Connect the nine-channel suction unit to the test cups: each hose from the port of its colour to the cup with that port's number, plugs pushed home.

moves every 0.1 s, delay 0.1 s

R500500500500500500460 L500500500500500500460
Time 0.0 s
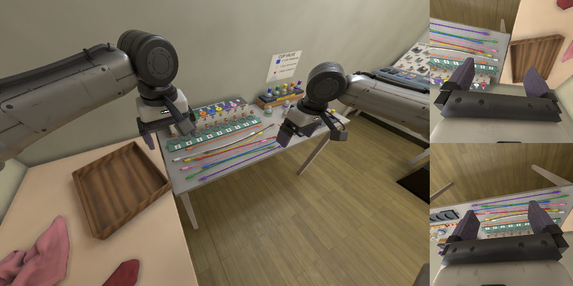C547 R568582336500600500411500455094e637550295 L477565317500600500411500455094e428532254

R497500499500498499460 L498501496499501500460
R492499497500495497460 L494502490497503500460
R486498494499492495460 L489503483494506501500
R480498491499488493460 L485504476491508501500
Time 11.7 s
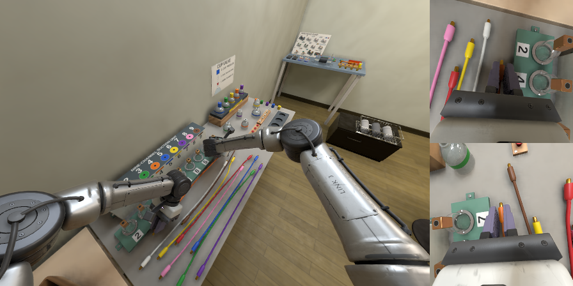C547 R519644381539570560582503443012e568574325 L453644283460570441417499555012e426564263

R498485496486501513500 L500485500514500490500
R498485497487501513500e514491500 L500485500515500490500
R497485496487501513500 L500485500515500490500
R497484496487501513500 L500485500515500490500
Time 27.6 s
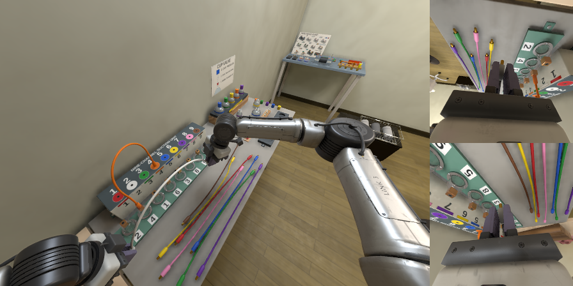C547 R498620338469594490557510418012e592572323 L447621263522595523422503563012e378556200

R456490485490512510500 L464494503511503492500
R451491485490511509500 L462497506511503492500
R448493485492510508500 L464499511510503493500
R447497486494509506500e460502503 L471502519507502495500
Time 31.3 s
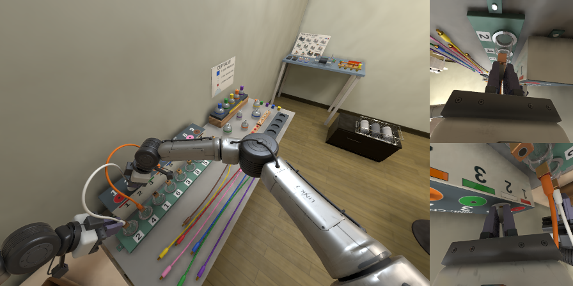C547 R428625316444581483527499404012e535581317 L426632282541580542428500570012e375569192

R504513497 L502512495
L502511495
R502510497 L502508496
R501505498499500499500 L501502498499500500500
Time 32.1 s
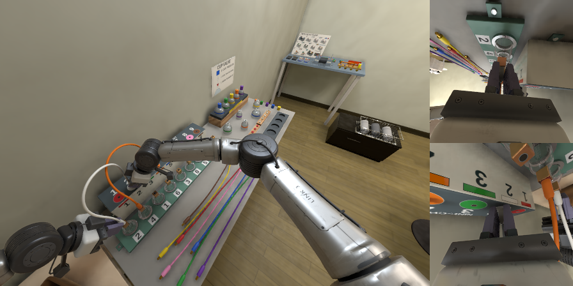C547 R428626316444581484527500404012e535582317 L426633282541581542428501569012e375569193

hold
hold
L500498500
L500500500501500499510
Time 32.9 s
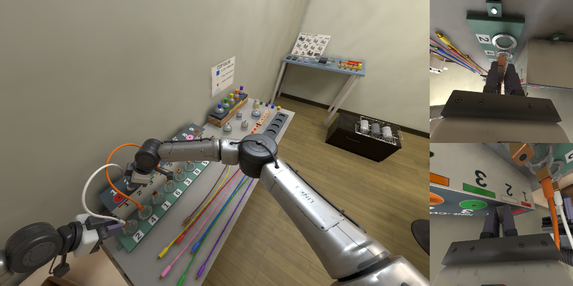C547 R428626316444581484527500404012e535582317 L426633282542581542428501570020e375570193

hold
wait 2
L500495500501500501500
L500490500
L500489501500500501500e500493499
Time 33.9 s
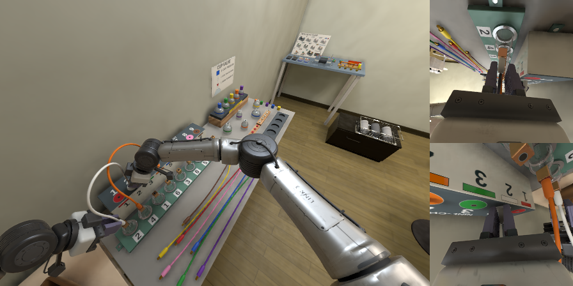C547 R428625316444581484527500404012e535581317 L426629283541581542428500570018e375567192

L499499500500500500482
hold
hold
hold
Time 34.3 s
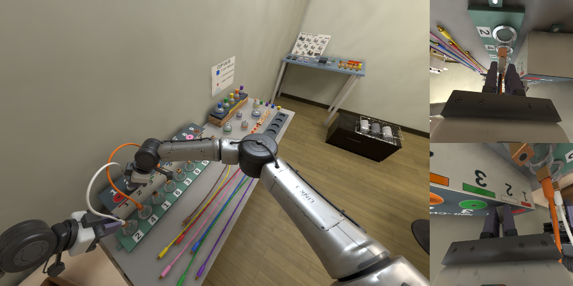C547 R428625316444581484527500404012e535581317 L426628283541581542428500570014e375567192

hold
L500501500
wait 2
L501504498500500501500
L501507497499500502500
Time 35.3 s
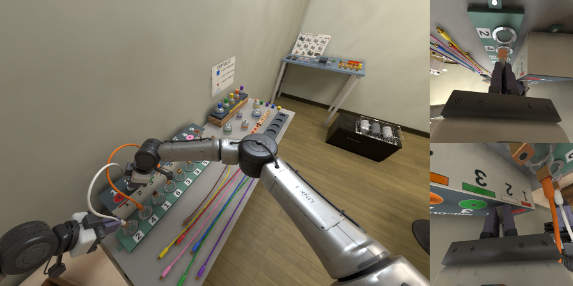C547 R428625316444581484527500404012e535582317 L426629282540581543428498570005e375567192

L501506499498500500500
L500501501500500499500
L500500501500500499500
hold
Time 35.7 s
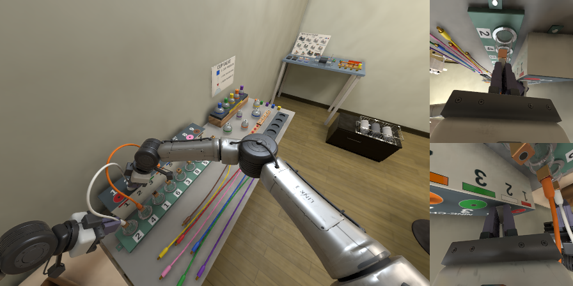C547 R428625316444581484527500404012e535581317 L426629282540581543428499569005e375567192

hold
R500502500 L500500500
R500504500499499500511 L500500500500500500518
R501503500 L500501500
R501502499500500500500
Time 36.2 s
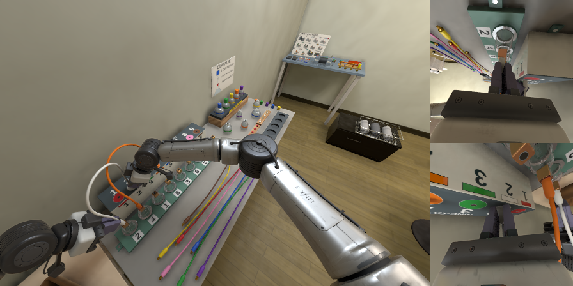C547 R427625316443581483528499404012e535582317 L426629283541581543428499569005e375567192

R501501499
hold
R500501501
hold
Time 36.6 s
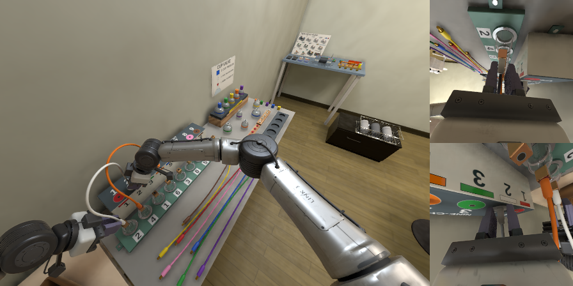C547 R428625315443581483528499404023e535582317 L426629283541581543428500570021e375567192

hold
hold
R508496502e507492504 L495495495
R517491505500500499500e516490507 L490490490e498496485
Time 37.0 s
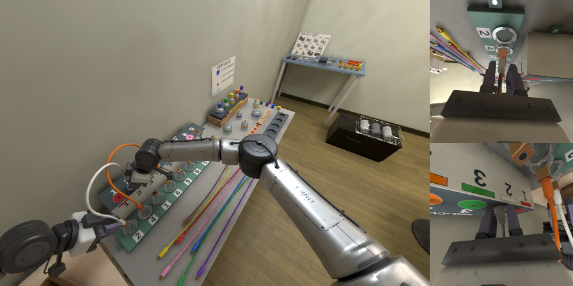C547 R428625315443581483528499404023e535582317 L426629282541581542428499570023e375567192

R528487508502499498500e526489509 L489488489498500501500
R536487509504497496500e531486510 L490488490497500503500e500492491
R545489511506496494500e535482511 L492491492495500505500
R550490509507495491500 L497493491493500506500
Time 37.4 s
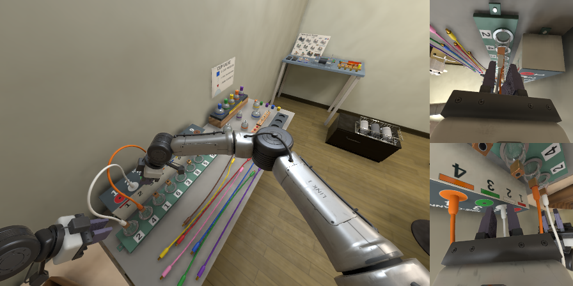C547 R441621319447584485530502405023e545577321 L422625278538583540428500569023e374565187

R547490502508494490500 L507493490491500508500
R541494494509493488500 L516496488489499510500
R534498485511493487500 L525499485488499511500
R528500481511493487500 L530501484488499512500
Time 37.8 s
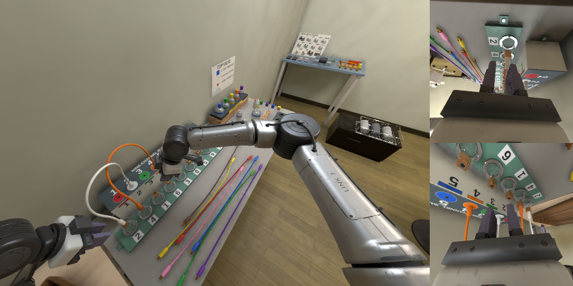C547 R460617319461592493539509408023e558569324 L426621273527592528427501569023e375560189

R526501478511492487500e501477498 L532501483487499512500e512479537
R526500479511492486500 L532501484487499512500e515476540
R526501483511493486500 L532501486487499511500
R526503490511493487504 L531503489487499511504
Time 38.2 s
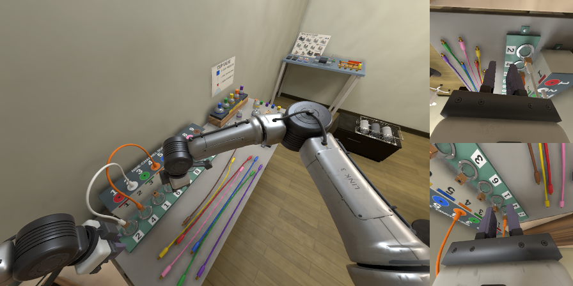C547 R471617311480598506551516416023e560560324 L439622266510599510426501568023e380552204

R528504501511493487500 L530504495488500511500
R530506513511493487500 L528506502488500511500
R532510527510493488500 L524508509488499511500
R533512536510493488500e517496501 L521509515489499510500
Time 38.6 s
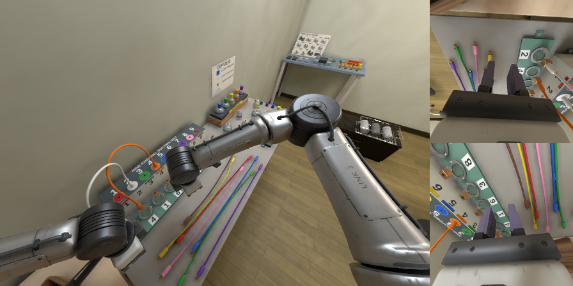C547 R484620313496598521563519425027e561554323 L452624266494599491425501567027e390546225

R532512542510493489500e516495500 L520510517489499509500
R531511543509494489500 L519510518490500509500
R531512543509494489500 L518510518490500509500
R531512543510494489500 L518509519490499510500
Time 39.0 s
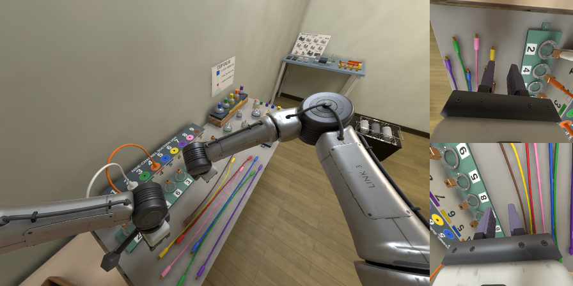C547 R497625331509593535573518434027e568554323 L460629273480595475425501566027e405547244

R531513543510494489500 L518510519490499510500
R531512543510494489500 L518509519490500509500e540511528
R531512543509494489500 L518509518490500509500e540512525
R531511543509494489500e513509501 L518509519490499509500e541515523
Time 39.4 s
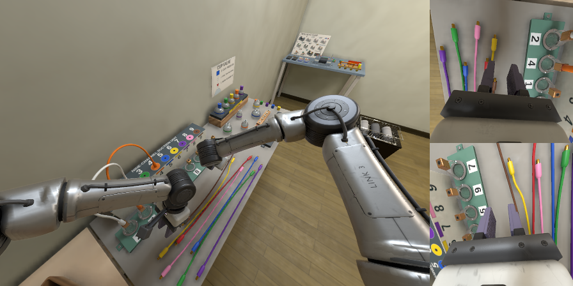C547 R510630350520585550581514443027e574556324 L468633281468586461424501565027e421552258

R531511543510493490500e516514501 L518510519490499509500
R530512543510493490500e517519501 L518509518491500510500
R530512543510494489500e515522501 L519509518491500510500
R529511542510494489500e513524501 L518508519490500509500
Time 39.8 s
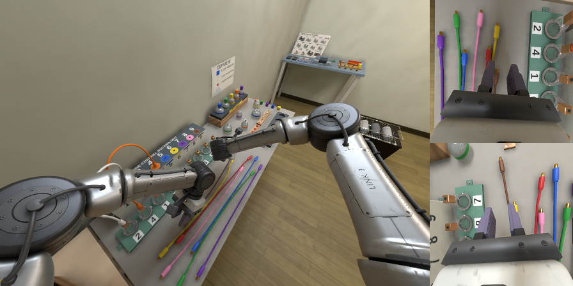C547 R523635369527573563588508453027e580561324 L475636289457574448423500564027e439559267

R526509538509494491500e512520500 L516508517491499508500
R522508532507495493500e507514500 L513507514493499507500
R515507522505496495500e505512500 L510505509495500505500
R509504514504498497500e503509500 L506502506497500503500
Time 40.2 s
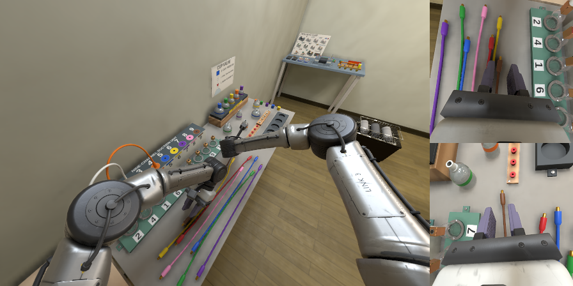C547 R533639385530561573592501461027e585569324 L482640296451562439422500563027e455570272

R505502507502499498500e503508500 L503502503499500502500
R502501504e504508500 L501501501
L500500501
L500500501500500500500
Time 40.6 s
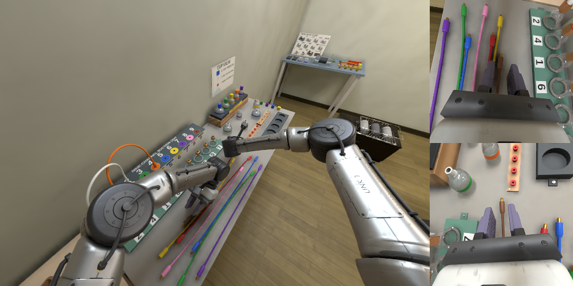C547 R536640388531559575592500462027e586573324 L483640297449559437422499563027e460573272

hold
hold
hold
R501505505501502500500 L495503496500501500493
R503511511501504500500 L490507492
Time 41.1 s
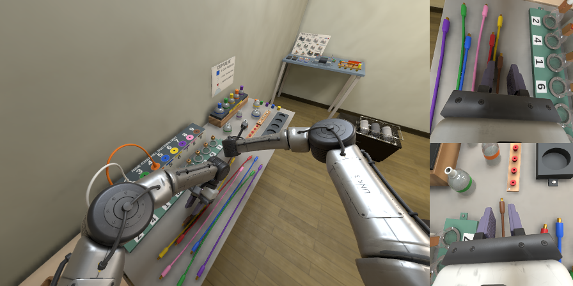C547 R535640388531559575592500462027e587573324 L483640298449559437422500563027e460573272

R503516513500505500500 L488511490
R503517512500504500500 L489512489499500500500
R503515509500502500500 L492512491
R503512506 L495509494
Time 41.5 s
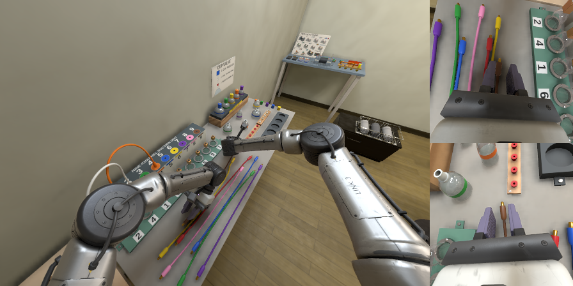C547 R537646393535558573590500456027e582578325 L479644294449559438423500563020e455574272

R502506503 L496505499500502500500
R501502501 L497502502500503500500
L498500503500503500500
L498500502500503500500
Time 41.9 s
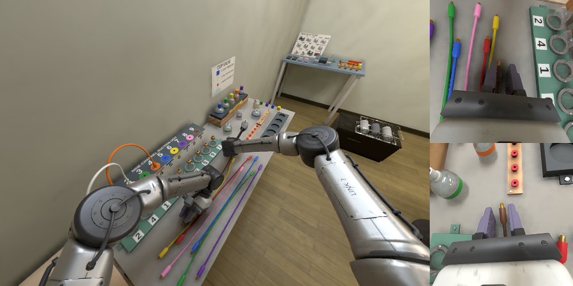C547 R537649394536558573590500456027e581580325 L477647293447558439424500565020e454575272

L498502501
L499505500
L500506499
L500505499
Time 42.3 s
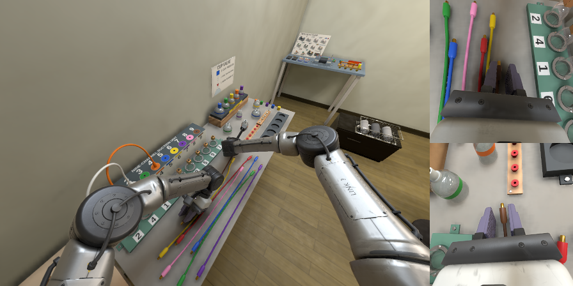C547 R537649394536558573590500456027e581580325 L476648293445558440426500567020e454575272

L500503500
hold
hold
R501501500500500500473 L500501500500500500480
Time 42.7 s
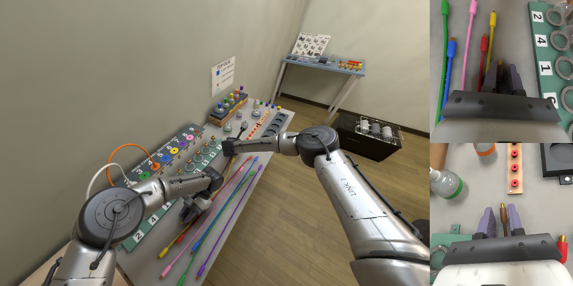C547 R537649394536558573590500456027e581580325 L476649293445558440426500567020e454576272

hold
hold
hold
hold
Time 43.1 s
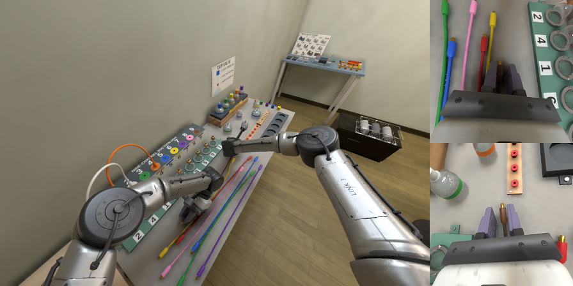C547 R537649394536558573590500456020e581580325 L476649293445558440426500567019e455576272

hold
hold
hold
R500499500498501503500 L499499501503499498500
R500496500495501506500 L500496501507498496500
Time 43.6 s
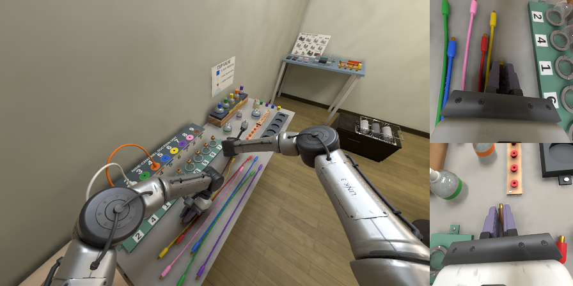C547 R537649394536558573590500456012e581580325 L476649293445558440426500567012e455576272

R500491500493502509500 L501492501510497494500
R501488500491503511500 L502489502512496492500e483476497
R501487500489504513500 L502487503514496491500e481474496
R501486500488505514500 L503486503515496490500
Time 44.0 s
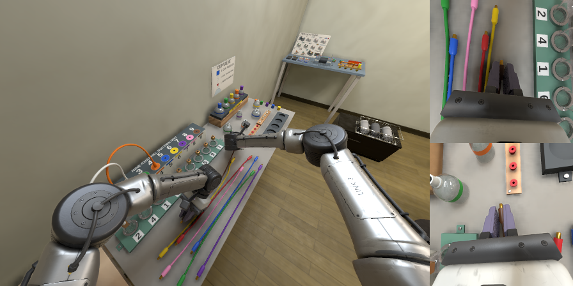C547 R538646394530569566588506453012e585577324 L476646293453570446423497564012e449569271

R501485500487505514500 L503486503515495490500
R501486499487504514500 L503486503514495490500
R500486499488504514500 L503485503515495490500
R500486500488504514500 L503485503515496491500
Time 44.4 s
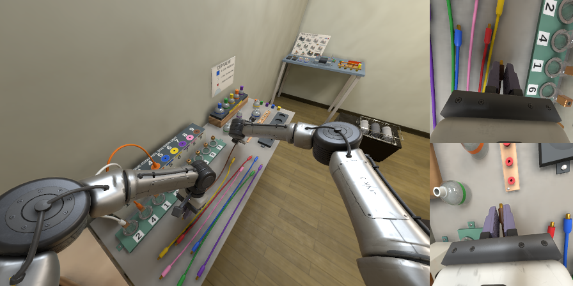C547 R538640394518585549582514445012e591575323 L478640295467586461419494558012e438560267

R500485500488504514500 L503485503515496491500
R501485499488504514500 L503485504515496490500
R500486498489505514500 L504486506514496490500e482484488
R499487497489506514500e505498499 L506486508514496491500
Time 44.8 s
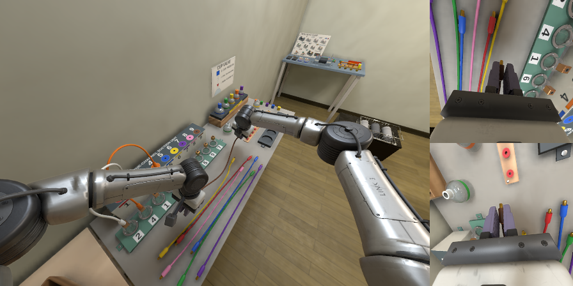C547 R538634394502595532575519437012e594574323 L479634296481596481414493551012e428553262

R499487497489508514500e505497499 L509488512514496492500
R499488496490509514500 L510489516514497492500
R498490495490509513500 L511490517514498492500
R498490494490509513500 L511490517514498493500
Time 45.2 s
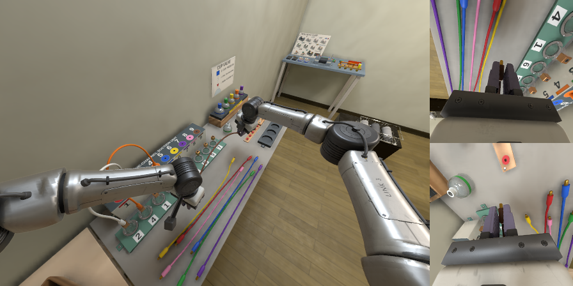C547 R538628392485597517563523426012e597573322 L482628301493600501411494545012e424548258

R496490494490510513500 L511490519514497493500
R496490495490510513500 L511490521514497493500
R493490496491511512500 L511491526513497493500
R488490497491512512500 L510492533513497494500
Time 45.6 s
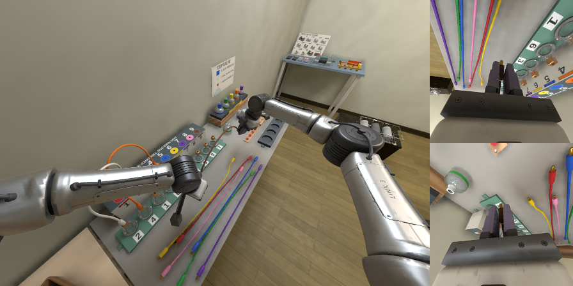C547 R536624390468595506548521415012e599575321 L487624309503598522409494540012e423547257

R483491498491513511500 L509493542512497494500e510506507
R478492499492514510500 L507494549511497494500e513509509
R475492500493514508500 L506495554510497495500
R474492500493514508500 L506496556510496495500
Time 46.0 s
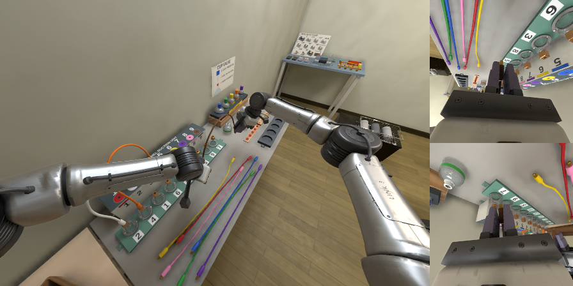C547 R530620389454589501527515405012e598576322 L490621327510592539406495535012e427550260

R472492500493514508500e489497504 L506496557510496495500
R470493501493514507500 L504497556509496495500e525520513
R464495504494514506500 L500501553508497496500e526520512
R456498506496513505500 L496504549507497497500
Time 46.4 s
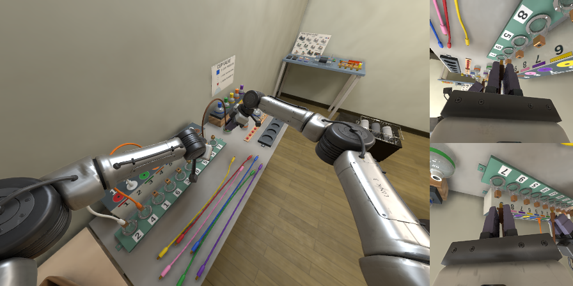C547 R518616389445584503505506400012e593574323 L492619351514585551404498529012e436558266

R451502507497511503500 L494509540504497498500
R450503507498508502500 L494510531502498499500
R453504508499505501500 L498510525
R457504508500503500500 L501508520501499500500
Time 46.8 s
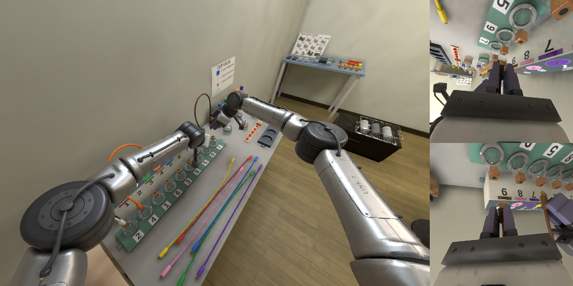C547 R498617391442581507489501401012e577576325 L490622368514581557403499525012e447569270

R466504506501502500500 L503507514
R475505504501502500500 L502507510
R487507503 L502509505
R494508501 L502509502
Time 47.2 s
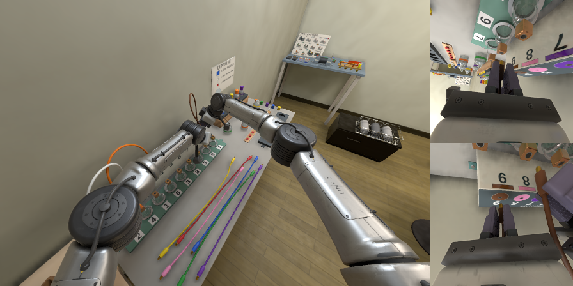C547 R483619393442581509485501401012e559578324 L490625375514580558403499525012e457576272

R499507501 L500507501
hold
hold
R499500500 L500500500
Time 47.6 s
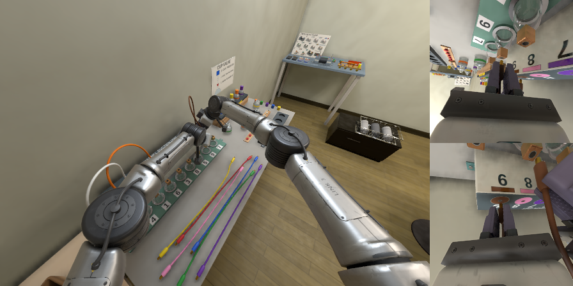C547 R481621394442581510485501401012e557579324 L490628376514580558403499525012e459579272

hold
hold
hold
R500501501499500500500 L500501500500499500500
R500503501 L500503500
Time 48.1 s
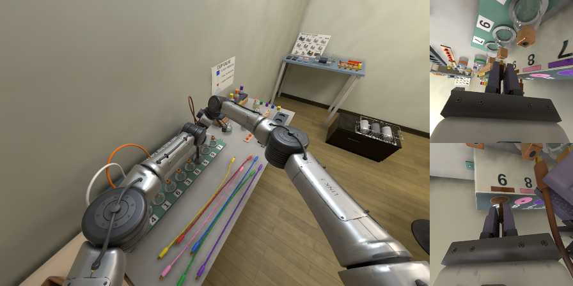C547 R481621394442581510485501401012e556579324 L490628376514580558403499524012e459579272

R500504500 L500504500
R501504500 L500504500
R501504500 L500504500
R500505500 L500505500
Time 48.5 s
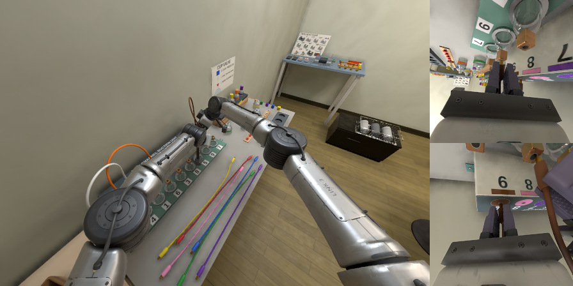C547 R481623394442581509485500401012e555580323 L491630376513580558403499524012e459580272

R500506500 L500506499499500500500
R500507499499500499500 L500508499
R501507498 L499509498
hold
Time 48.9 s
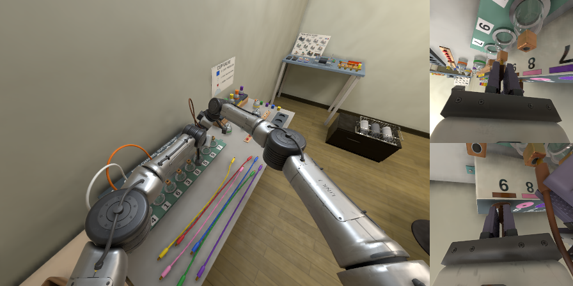C547 R481624394442581509485500401012e555581323 L491630376514580558403499524012e459580272

R501505498
hold
hold
L499509496497500501500
L499510495
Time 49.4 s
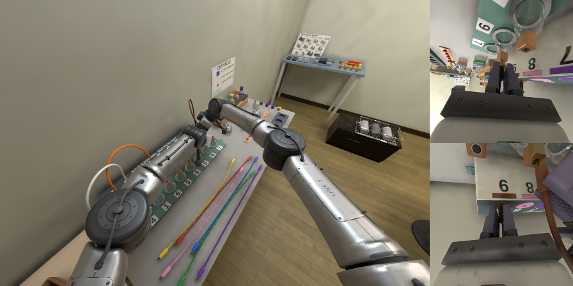C547 R481625394442581509485499401012e555581323 L491631376514580558403500524012e459580272

L499511495
hold
L499510496497499501500
hold
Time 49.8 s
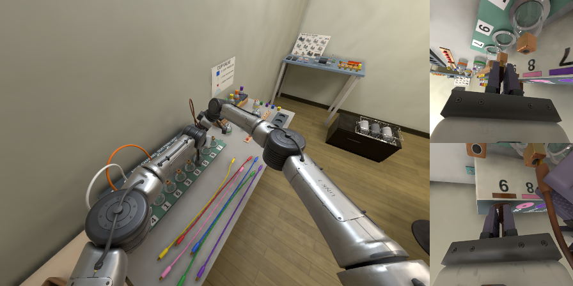C547 R481625394442581509485499401012e555581323 L491631376514580558403499524012e459581272

hold
R501507498 L499511496498500501500
R501510497500500498500 L499512496
R502513496500500497500 L499515496497500501500
